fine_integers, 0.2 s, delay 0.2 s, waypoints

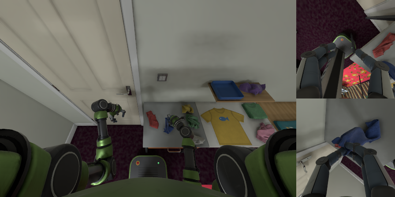R 444 -178 1000, 49 18 -85, -76 -40 -52, 0, tips 0 -6 146, 12 7 146, -12 7 147. L 436 236 1047, -9 -1 -100, 57 -82 -4, 49, tips 0 34 145, 12 -32 146, -12 -32 146. Base. Head 0 55. Camera 104 0 1798, 57 0 -82, 0 -100 0
44403,-17772,100016,-22753,14025,-4561,0,0,-575,14566,1151,704,14578,-1152,673,14727,43628,23586,104702,-29804,-9404,1399,4860,0,3356,14513,1152,-3208,14634,-1151,-3221,14622,0,0,0,-15,9593

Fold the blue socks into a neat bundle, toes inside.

43576,-17353,104674,-25324,11498,-5645,78,0,2551,12469,1151,-1575,13364,-1152,-1948,13211,43615,23599,104633,-29842,-9308,1506,4841,0,3338,14514,1152,-3298,14614,-1152,-3211,14629,12,-5,1,-18,9594
